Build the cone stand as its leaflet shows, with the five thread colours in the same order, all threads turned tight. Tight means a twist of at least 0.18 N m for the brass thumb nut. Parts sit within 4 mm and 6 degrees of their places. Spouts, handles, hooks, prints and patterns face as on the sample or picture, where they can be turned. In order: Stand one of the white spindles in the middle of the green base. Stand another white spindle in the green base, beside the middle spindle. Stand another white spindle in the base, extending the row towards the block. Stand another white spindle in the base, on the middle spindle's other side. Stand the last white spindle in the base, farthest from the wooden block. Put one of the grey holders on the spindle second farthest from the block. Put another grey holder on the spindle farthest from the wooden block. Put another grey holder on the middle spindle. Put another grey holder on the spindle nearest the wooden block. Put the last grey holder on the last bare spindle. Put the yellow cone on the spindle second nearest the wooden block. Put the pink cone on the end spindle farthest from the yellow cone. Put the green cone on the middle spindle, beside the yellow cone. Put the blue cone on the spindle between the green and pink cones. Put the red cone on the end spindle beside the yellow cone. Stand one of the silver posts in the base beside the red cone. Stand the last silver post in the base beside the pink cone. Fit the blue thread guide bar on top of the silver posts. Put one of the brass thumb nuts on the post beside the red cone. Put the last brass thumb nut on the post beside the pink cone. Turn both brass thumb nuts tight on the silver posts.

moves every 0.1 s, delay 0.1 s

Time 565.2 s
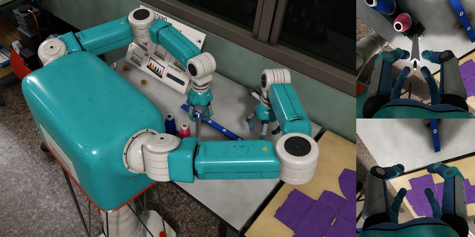C546 R573714442500600500595500467057t500464623i536500623m500535623r464500623e572659371 L520710458500600499567501575048t500531623i530500623m500470623r470500623e472653513

R488519524500519500500 L482472520
R489519525500519500500 L475475530
R489518525500519500500e500509525 L470479537
R488517524500519500500e499508526 L468481539
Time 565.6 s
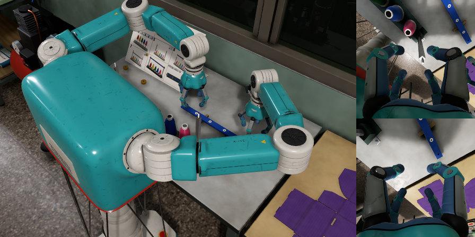C546 R568723453500600500581500442057t500464623i536500623m500535623r464500623e572664383 L512698468500600499566501575057t500536623i536500623m500465623r465500623e463647526

R488518524500519499500 L467485539
R488519524500519499500 L466488539
R489517525501519499500 L466491540501500500500
R489518524501519500500 L464496539
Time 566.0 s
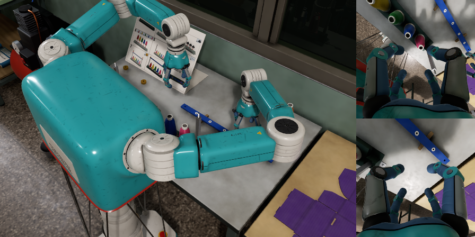C546 R564732464500600500561500421057t500464623i536500623m500535623r464500623e570669395 L497693486500600499566501575058t500536623i536500623m500465623r465500623e446645541

R488518524500519500500 L464501539
R488518524500518500500 L464504539
R489517525501518499500 L464507539
R489517525501519499500 L464508538
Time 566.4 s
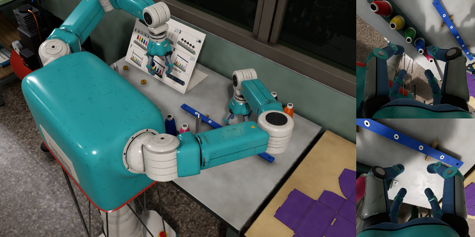C546 R559740475500600500536500407057t500464623i536500623m500535623r464500623e566675406 L481694503500600499566501575058t500536623i536500623m500465623r465500623e425648553

R488518525500519500500 L464508537501501500500
R487520526500518500500 L464508538
R487520526500513499500 L463506539
R489517524500508499500 L463502539
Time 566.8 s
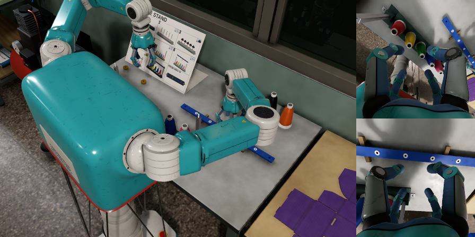C546 R553749487500600500510500400057t500464623i536500623m500535623r464500623e559681418 L466698520500600499567500574058t500536623i536500623m500465623r465500623e400651557

R493509514 L463499538
R497502504501501500500 L464496538
L464493538
L465492537501500500500
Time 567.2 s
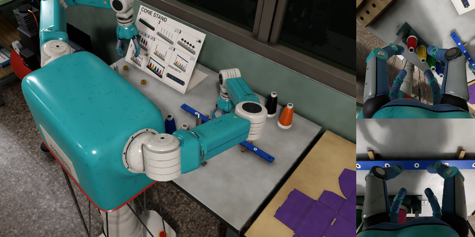C546 R551753492500600500504500400057t500464623i536500623m500535623r464500623e556683422 L450698537500600499567501574058t500536623i536500623m500465623r465500623e376649552

L470493532
L476494525
L487496513
L496498504
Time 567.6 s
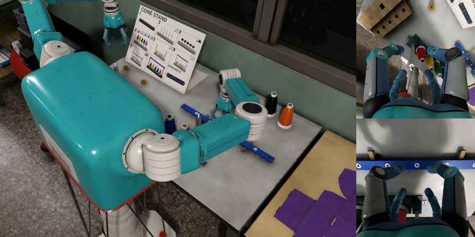C546 R551753492500600500504500400057t500464623i536500623m500535623r464500623e556683422 L438695550500600500567500574058t500536623i536500623m500465623r465500623e365646546

hold
hold
R501514500500499500500t500505500i496500500m500497501r504500500 L499498499
R503529500i495500500m500496501
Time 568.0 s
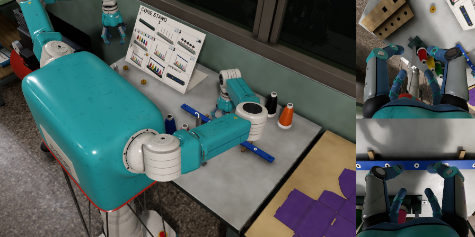C546 R551754492500600500505500400057t500465623i536500623m500535623r465500623e555684422 L437695550500600500567500574058t500536623i536500623m500465623r465500623e365646546

R502533499t500505500i495500500m500496500r505500500
R501528499t500505500i495500500m500495500r504500500
R500521500t500505500i495500500m500495500r504500500
R499514500t500505500i495500500m500495500r504500500
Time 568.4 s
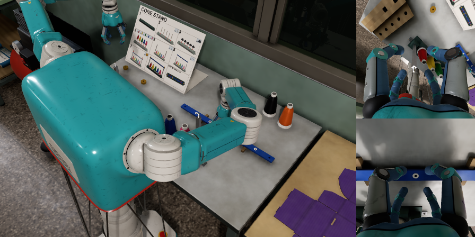C546 R552768492500600500505500400046t500471623i530500623m500530623r470500623e552691424 L437695550500600500567500574058t500536623i536500623m500465623r465500623e365646546

R499507500t500505500i495500500m500495500r504500500
Rt500505500i495500500m500499500r504500500
Rt500500499i495500500r499500500
R500499499t500502499i499500499m500498499r501500499
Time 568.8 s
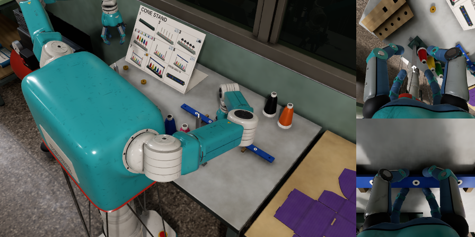C546 R552771492500600500505500400039t500476624i525500623m500528624r472500623e551692424 L437695550500600500567500574058t500536623i536500623m500465623r465500623e365646546

Rt500514494i483500492m500480492r519500493
Rt500525487i468500480m500465480r534500481
R500498499t500531480i460500470m500458470r541500471
R499492500
